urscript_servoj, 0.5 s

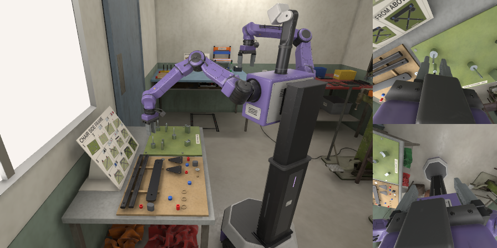R joints 151 24 72 99 3 -114 105, 357 -37 463, 0 0 -100, 0 -100 0, 94. L joints 122 18 -51 87 62 -59 -36, 386 620 115, 0 0 -100, 44 -90 0, 29. Torso joints 777. Base. Camera -743 992 702, 80 -43 -41, -47 -88 1
servoj([2.6295, 0.4186, 1.2558, 1.7292, 0.0444, -1.9931, 1.8352]) # right
rq_move(0) # right
servoj([2.1344, 0.3158, -0.8973, 1.5269, 1.0858, -1.0316, -0.6344]) # left
rq_move(177) # left
set_torso([0.777])
set_base([0.000, 0.000, 0.0000])

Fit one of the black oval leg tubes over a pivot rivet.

servoj([2.2688, 0.5416, -1.0339, 1.5684, 0.9793, -0.9641, -1.2988]) # left
set_base([0.000, 0.000, -0.0005])
